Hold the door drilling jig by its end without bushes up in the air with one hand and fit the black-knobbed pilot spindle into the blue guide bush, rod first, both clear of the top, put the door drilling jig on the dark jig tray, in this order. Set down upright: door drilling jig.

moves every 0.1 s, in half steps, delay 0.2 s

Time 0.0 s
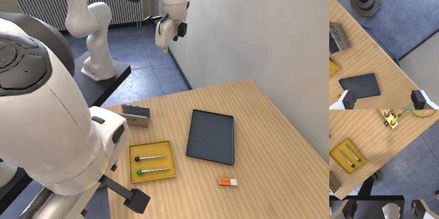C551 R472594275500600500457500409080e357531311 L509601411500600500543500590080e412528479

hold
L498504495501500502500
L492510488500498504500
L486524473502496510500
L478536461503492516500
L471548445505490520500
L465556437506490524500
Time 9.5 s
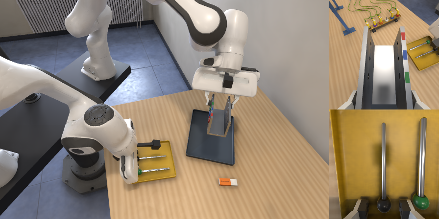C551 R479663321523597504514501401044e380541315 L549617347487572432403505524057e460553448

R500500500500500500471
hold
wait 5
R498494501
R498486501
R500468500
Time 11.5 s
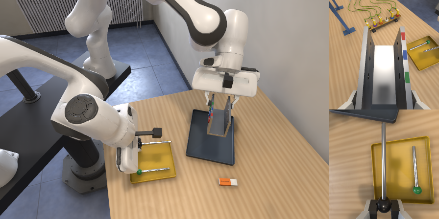C551 R483642326533591524507523403018e369535314 L549617347487572432403505524057e460553448

R516476521534508493500
R518474520534508493500
R517474523534508493500
R518472520534506493500
R518474520535506495500
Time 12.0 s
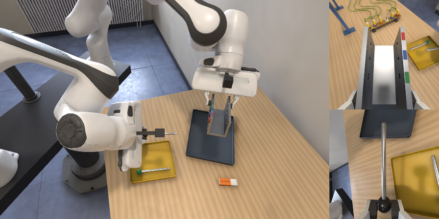C551 R489634333544574550501556417018e370536311 L549617347487572432403505524057e460553448

R518474520535506495500
R516474521533504496500
R517472519534502498500
R517472519536502497500
R516472521536502497500
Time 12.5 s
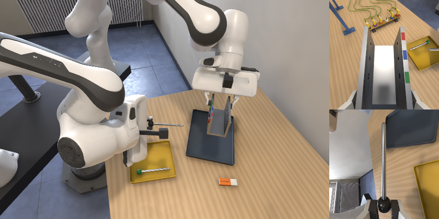C551 R494627339550552569500580439018e372537308 L549617347487572432403505524057e460553448

R516474521536500497500
R517474519537500499500
R518474516535500500500
R522476514530498500500
R526482510523498498500
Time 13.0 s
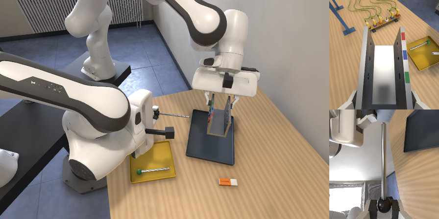C551 R499619345552525582501595470018e375540303 L549617347487572432403505524057e460553448

R531488501517498499500
R530492498
R524496496504500500500
R516498497
R508500499
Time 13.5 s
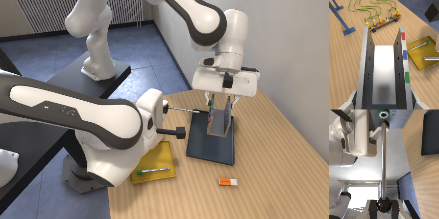C551 R506615346551511586502599486018e382545298 L549617347487572432403505524057e460553448

hold
hold
hold
R504500498
R508500499
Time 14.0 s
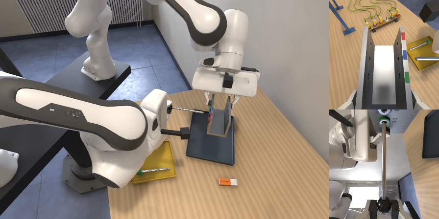C551 R508615346551510586502599487018e382546298 L549617347487572432403505524057e460553448

R514502498
R516502497
R515500495
R514498496
R518498496
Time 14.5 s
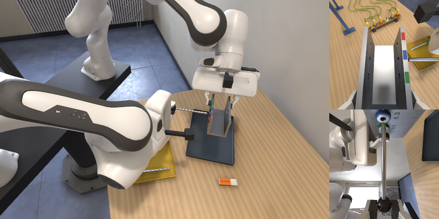C551 R511615345551510586502599487018e385548297 L549617347487572432403505524057e460553448

R525500493
R535498491
R542498490
R542498490
R537498490
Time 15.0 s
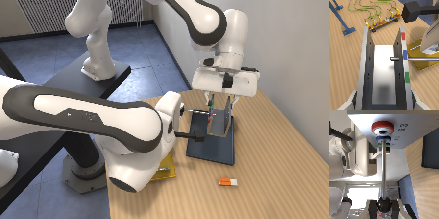C551 R518615343550510586502599487018e388552296 L549617347487572432403505524057e460553448

R532498492
R528498494
R533498492
R539498489
R537500490 L500498500498500501500
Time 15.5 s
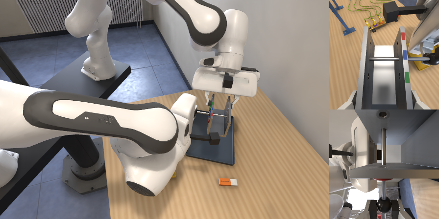C551 R529614341550510586502599487018e396560296 L549616347487572432403505524057e460553448

R530498493
R518498496
R510500498
hold
R502500499
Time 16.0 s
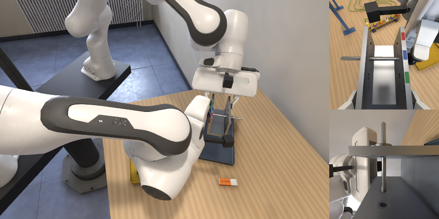C551 R536614339551510586502599487018e400565296 L549617347487572432403505523057e460553448

hold
hold
R502500499500500500518
hold
hold
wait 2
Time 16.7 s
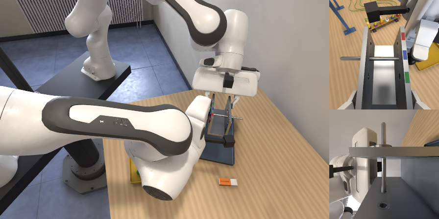C551 R536614339550510586502599487020e400566296 L549617347488572432403505523057e460553448

hold
R495500498
R485500496
R471498489
R455496483
R443498480 L501502502
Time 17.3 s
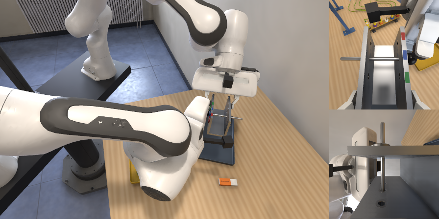C551 R535614339551510586502599487036e399565296 L549617347487572431403505524057e460553448

R436498478500500500500 L502512505500500500500
R435498477 L505530511503500501500
R437498476 L506550519507500501500
R445498481 L511566524509500500500
R461498487 L511576526509500500500
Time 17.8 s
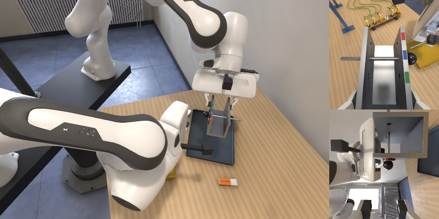C551 R518613332552510585502599487036e386551293 L549622348487573433403504524057e461555447

R480500494 L511580526510500502500
R493500499 L509578525510500502500
L509572520507500501500
L507562515504500500500
R500500500 L504548509
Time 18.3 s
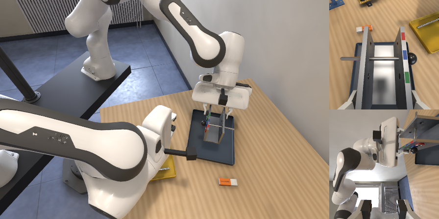C551 R511613330551510585502599487036e382548294 L552641355486579440403501524057e465560445

L502532504
L501518502
L500506500
L498500501
L500500500
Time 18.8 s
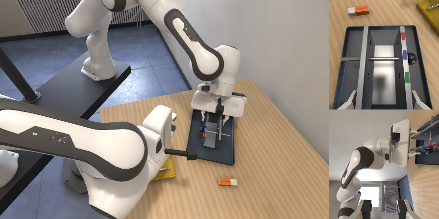C551 R511613330551510585502599487036e382548293 L553654357486580442403500524057e468565444

hold
hold
L500502500500500500523
hold
hold
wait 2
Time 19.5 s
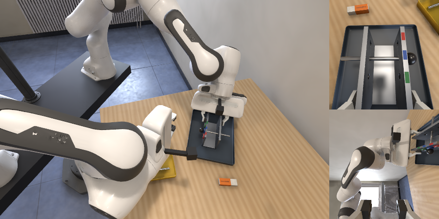C551 R511613330551510585502599487036e382548293 L553654357486581442403500524057e468565443

hold
L500498500
L499486503
L500472504
L504448509
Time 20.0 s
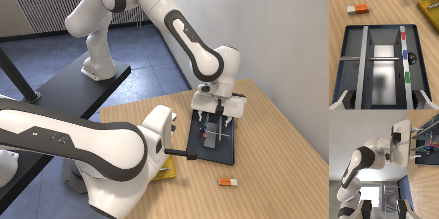C551 R511613330551510585502599487036e382548293 L553654357485581443403500524080e468565444

L504428514
L505412520
L505412520
L505432515
L502456510
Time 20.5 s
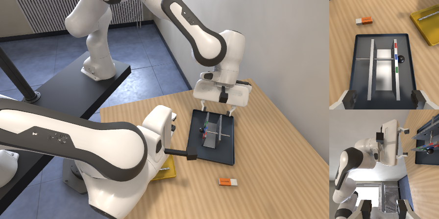C551 R511613330551510585502599487036e382548293 L554638360486580442403500524080e464558447

L502480504
hold
L500500500
hold
hold
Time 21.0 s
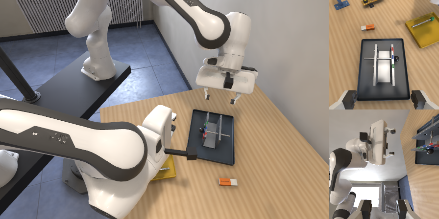C551 R511613330551510585502599487036e382548293 L555627363486581443403500524080e462554450

L500500500
hold
hold
hold
hold
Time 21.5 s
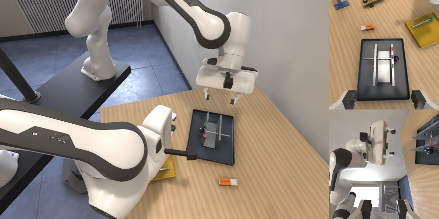C551 R511613330551510585502599487036e382548293 L554627363486581442403500524080e462554450

hold
hold
hold
hold
hold
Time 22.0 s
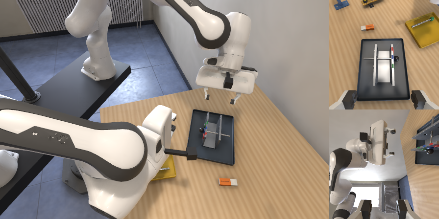C551 R511613330551510585502599487036e382548293 L554627363486581442403500524080e462554450

done
